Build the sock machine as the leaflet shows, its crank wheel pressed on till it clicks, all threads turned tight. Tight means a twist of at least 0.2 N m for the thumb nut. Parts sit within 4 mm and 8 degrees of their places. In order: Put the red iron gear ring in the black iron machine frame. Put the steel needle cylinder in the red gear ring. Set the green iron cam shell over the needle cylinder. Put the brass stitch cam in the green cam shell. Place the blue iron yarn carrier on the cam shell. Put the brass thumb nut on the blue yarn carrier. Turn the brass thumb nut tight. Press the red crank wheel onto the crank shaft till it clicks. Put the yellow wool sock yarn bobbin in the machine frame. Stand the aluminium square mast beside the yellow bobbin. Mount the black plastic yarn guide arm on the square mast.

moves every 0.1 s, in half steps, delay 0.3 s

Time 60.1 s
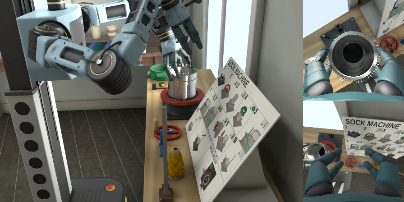C525 R529557478544589505511500401051t519466631i519534631m481534631r481466631e471560430 L526598531535591480450500413108t520561631i519436631m481442632r481557632e482545614

L496498501i503576487m503574482r503427481
Li503576487m503574482r503427481
L498494502i503576487m503574481r503427481
Li503576486m503574481r503428481
L498494502i503576486m503574481r503428481
Li503576487m503574481r503428482
L498498502t499456500i503567493m503566488r503437488
Lt499482503i501529504m501529502r501472502
Lt500501500i500499500m500499500r500501500
L496498501500500500500t500503500i500497500m500497500r500503500
Lt500504500i500496499m500496500r500504500
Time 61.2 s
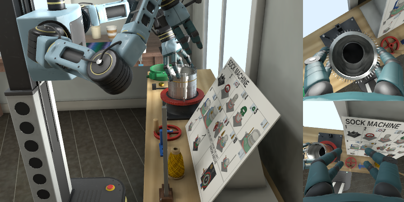C525 R529557478544589505511500401051t519466631i519534631m481534631r481466631e471560430 L526598531535591480450500413109t520561630i519436630m481441632r481557632e482545614

Lt499509497i500492496m500490497r500512497
L498500500t499509497i500492496m500489496
Lt499505498i500495497m500493497r500508497
Lt500501500i500501501m500498499
Lt500499501i500503502
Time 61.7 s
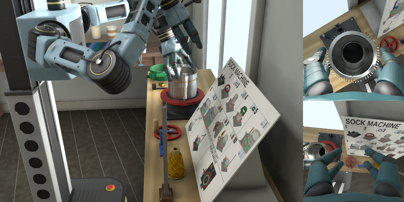C525 R529557478544589505511500401051t519466631i519534631m481534631r481466631e471560430 L526598531535591480450500413112t519571628i519427627m481431629r481568630e482545614

Lt500499501i500503502
Li500502501
hold
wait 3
L497498504
L497498504500500498500
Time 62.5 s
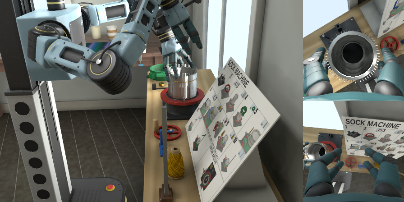C525 R529557478544589505511500401051t519466631i519534631m481534631r481466631e471560430 L526598531535591480450500413112t519571628i519429628m481429628r481571628e482545614

hold
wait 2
L493476505
L486452507t500493503i500506503m500505503r500495503
L482428509t500486503i500512503m500511503r500489503
L483418505i500512502m500512502
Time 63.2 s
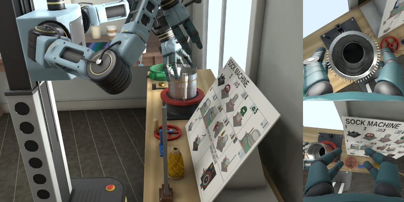C525 R529557478544589505511500401051t519466631i519534631m481534631r481466631e471560430 L526597531536591480450500413112t519571628i519429628m481429628r481571628e482544614

L489416504t500487500i500512501m500510501r500488501
L496424501t500489499i500512500m500513500r500488500
L498448502t500489500i500512500m500513500r500489500
Lt500488500i500512500m500512500r500489500
Lt500488500i500512500m500512500r500489500
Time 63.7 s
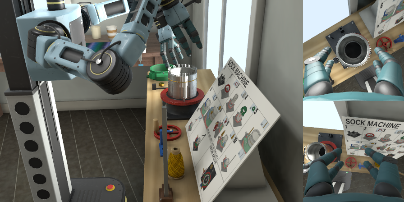C525 R529557478544589505511500401051t519466631i519534631m481534631r481466631e471560430 L523582532536591480450500413092t519553631i519444631m481443631r481556631e480538615

Lt500488500i500512500m500512500r500489500
Lt500488500i500512500m500512500r500489500
Lt500495500i500512500m500512500r500489500
Lt500495500i500505500m500506500r500489500
Lt500497500i500505500m500505500r500495500
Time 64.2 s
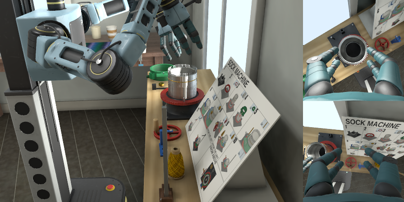C525 R529557478544589505511500401051t519466631i519534631m481534631r481466631e471560430 L523578532536591480450500413057t519535631i519462631m481461631r481540631e480537615

Li500504500m500504500r500495500
Lt500494499i500510499m500510499r500491499 B501506503
Lt500499500i500502500m500502500r500497500 B504518510
B506534518
Lm500498500r500502500 B508548525
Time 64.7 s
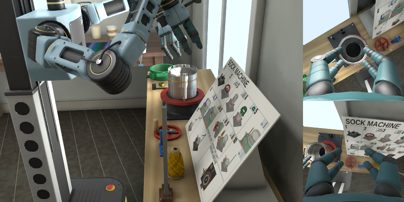C525 R529557478544589505512500401051t519466631i519534631m481534631r481466631e472560430 L523579532536591480450500413041t519529631i519471631m481471631r481530631e480537616

B509557530
B510560533
B510558532
B509552528
B507541521
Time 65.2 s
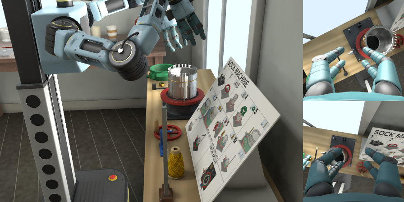C525 R537557515544590509520500402051t519466631i519534631m481534631r481466631e484560461 L527579568537591483458500409041t519529631i519471631m481471631r481529631e475537647

B505526514
B502511506
hold
hold
hold
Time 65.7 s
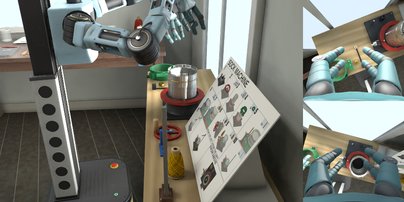C525 R540557543543590511527499404051t519466631i519534631m481534631r481466631e491560485 L527579596539591485465500406041t519529631i519471631m481471631r481529631e471537669

hold
hold
hold
hold
hold
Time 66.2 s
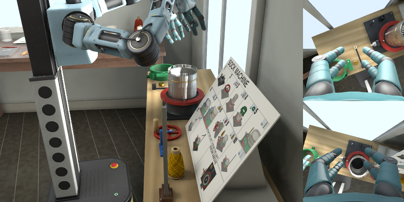C525 R540557541543589512527500404051t519466631i519534631m481534631r481466631e491560485 L527579594538591486465500407041t519529631i519471631m481471631r481529631e471537669

E490504
E465515
E431530
E400544
E382552
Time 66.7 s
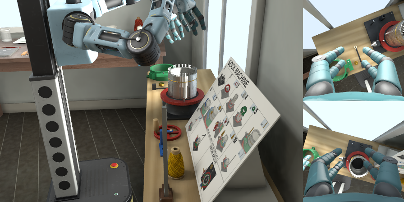C525 R540557541543589512527500404051t519466631i519534631m481534631r481466631e491560485 L527579594538591486465500407041t519529631i519471631m481471631r481529631e471537669

E383552
E404543
E438527
hold
hold
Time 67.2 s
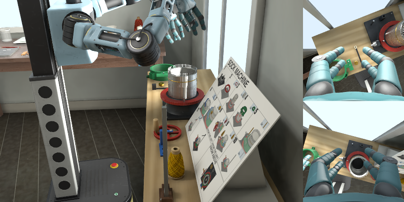C525 R540557541543589512527500404051t519466631i519534631m481534631r481466631e491560485 L527579594538591486464500407041t519529631i519471631m481471631r481529631e471537669

hold
hold
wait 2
R496520531502504506500e504498507 L483510506494476502500
R493542561504506511500e509490514 L465520510489452506500
R492566596508510516500e515480525 L450530515484432508500
